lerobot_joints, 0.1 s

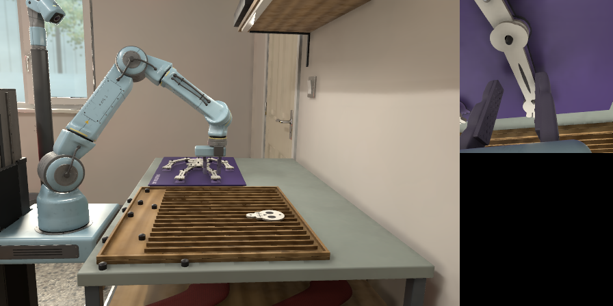R joints -34 30 -30 101 2 63 65, 546 109 894, -1 0 -100, 100 7 -1, 36. Torso joints 405. Base. Camera 495 -1087 1173, 8 98 -18, 100 -7 2
{"j1.pos": -34.0, "j2.pos": 30.3, "j3.pos": -30.2, "j4.pos": 101.0, "j5.pos": 1.6, "j6.pos": 63.2, "j7.pos": 65.1, "grip.pos": 50, "t1.pos": 404.6, "forward.pos": 0.0, "left.pos": 0.0, "turn_left.pos": 0.0}

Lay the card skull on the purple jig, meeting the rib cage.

{"j1.pos": -33.4, "j2.pos": 28.9, "j3.pos": -30.4, "j4.pos": 99.6, "j5.pos": -0.7, "j6.pos": 66.3, "j7.pos": 63.2, "grip.pos": 50, "t1.pos": 404.7, "forward.pos": 0.0, "left.pos": 0.0, "turn_left.pos": 0.0}
